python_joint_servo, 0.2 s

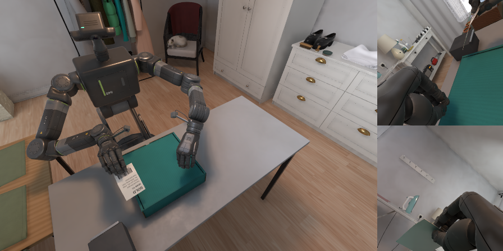R joints 60 39 -57 115 -25 -62 75, 637 -147 200, 88 0 -48, 48 0 88, 0, tips 15 40 124, 21 51 125, 4 52 125, -11 49 121, -27 49 110. L joints 91 24 -69 59 99 -51 -30, 705 64 141, 18 -25 -95, -55 78 -31, 0, tips 13 -44 122, 22 -51 126, 4 -51 125, -13 -51 122, -28 -52 110. Torso joints 190. Base. Camera 1069 -138 782, -59 38 -71, 56 83 -1
right.servo_j([1.045, 0.675, -0.992, 2.008, -0.445, -1.090, 1.304])
right.gripper.move(0.000)
right.move_thumb(0.015, 0.040, 0.124)
right.move_index(0.021, 0.051, 0.125)
right.move_middle(0.004, 0.052, 0.125)
right.move_ring(-0.011, 0.049, 0.121)
right.move_little(-0.027, 0.049, 0.110)
left.servo_j([1.580, 0.426, -1.203, 1.024, 1.724, -0.889, -0.528])
left.gripper.move(0.000)
left.move_thumb(0.013, -0.044, 0.122)
left.move_index(0.022, -0.051, 0.126)
left.move_middle(0.004, -0.051, 0.125)
left.move_ring(-0.013, -0.051, 0.122)
left.move_little(-0.028, -0.052, 0.110)
torso.move(0.190)
base.move(0.000, 0.000, 0.000)

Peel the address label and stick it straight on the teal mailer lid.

right.servo_j([1.052, 0.590, -1.028, 2.038, -0.478, -1.189, 1.263])
right.move_thumb(0.016, 0.047, 0.121)
right.move_index(0.020, 0.046, 0.123)
right.move_middle(0.004, 0.050, 0.123)
left.servo_j([1.582, 0.427, -1.203, 1.025, 1.723, -0.890, -0.525])
left.move_thumb(0.013, -0.043, 0.122)
left.move_index(0.022, -0.049, 0.125)
left.move_middle(0.004, -0.049, 0.124)
torso.move(0.189)
